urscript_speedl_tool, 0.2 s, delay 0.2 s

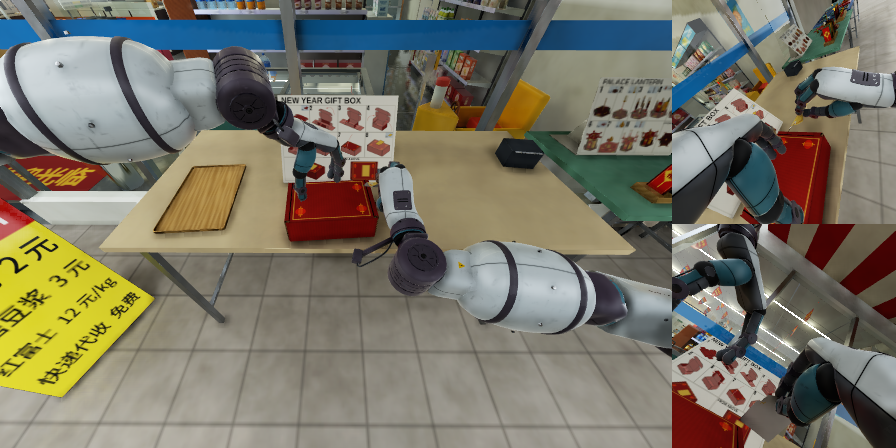R 119 351 456, 1 49 87, 0 -87 49, 0, tips 21 48 152, 29 65 154, 6 64 154. L -40 337 436, 0 100 -1, -70 -1 -71, 85, tips 21 -5 153, 30 -110 155, 6 -111 155. Base. Head 0 48. Camera 1343, 0 74 67, 100 0 0

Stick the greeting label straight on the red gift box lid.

speedl(in_tool([0.000, 0.000, 0.000, 0.00, 0.00, 0.00]), a=5) # right
rq_move(254) # right
set_thumb([0.000, 0.000, 0.000]) # right
set_index([0.000, 0.000, 0.000]) # right
set_middle([0.000, 0.000, 0.000]) # right
speedl(in_tool([0.000, 0.000, 0.000, 0.00, 0.00, 0.00]), a=5) # left
rq_move(72) # left
set_thumb([0.000, 0.000, 0.000]) # left
set_index([0.000, 0.000, 0.000]) # left
set_middle([0.000, 0.000, 0.000]) # left
set_base([-0.009, 0.095, 0.00])
set_head([0.00, 0.00])
